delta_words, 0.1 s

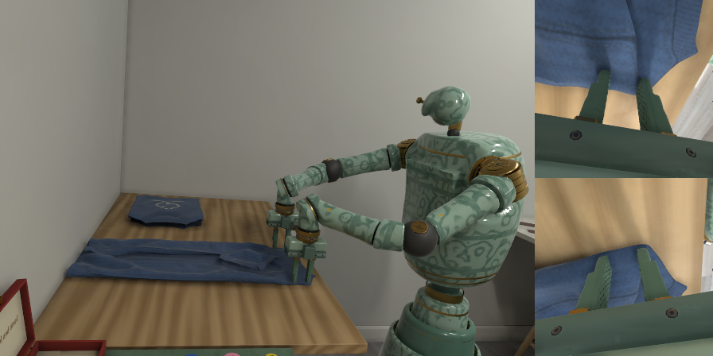R 102 501 1370, 0 100 1, 98 -1 18, 30. L 154 502 1117, -1 100 0, 98 1 18, 30. Base. Camera 1319, 2 19 98, 99 -11 0

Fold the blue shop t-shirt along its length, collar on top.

R down 3 tipaway 0 L down 3 tipaway 0 B500500500
